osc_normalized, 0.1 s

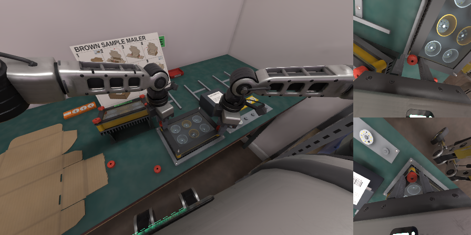R 297 -298 71, 0 0 -100, -86 52 0, 36. L 412 -89 70, 0 0 -100, -96 -26 0, 36. Base. Head -23 50. Camera 111 -30 459, 59 -25 -77, -39 -92 0

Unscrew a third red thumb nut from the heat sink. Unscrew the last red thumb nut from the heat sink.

[0.000, 0.000, 0.000, 0.000, 0.000, -0.365, 0.34, -0.003, -0.001, -0.002, 0.001, 0.002, -0.350, 0.35, 0.000, 0.000, 0.000, 0.000, 0.000]
